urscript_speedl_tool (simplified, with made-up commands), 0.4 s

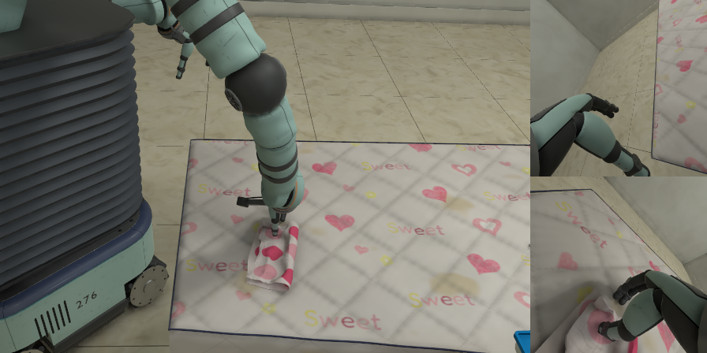R 69 800 896, -1 100 -2, 18 2 98, 38, tips 13 13 104, 18 63 105, 3 64 105. L -139 561 1175, 0 100 0, -67 0 -74, 81, tips 13 10 103, 18 -89 104, 3 -89 105. Camera 812, 3 60 80, 100 -5 0

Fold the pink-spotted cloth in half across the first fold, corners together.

right: speedl(in_tool([0.000, -0.007, 0.001, 0.00, 0.00, 0.00]), a=5)
right: rq_move(197)
right: set_thumb([0.000, 0.013, -0.001])
right: set_index([0.000, -0.014, 0.001])
right: set_middle([0.002, -0.013, 0.001])
left: speedl(in_tool([0.000, 0.000, 0.000, 0.00, 0.00, 0.00]), a=5)
left: rq_move(0)
left: set_thumb([0.000, 0.000, 0.000])
left: set_index([0.000, 0.000, 0.000])
left: set_middle([0.000, 0.000, 0.000])
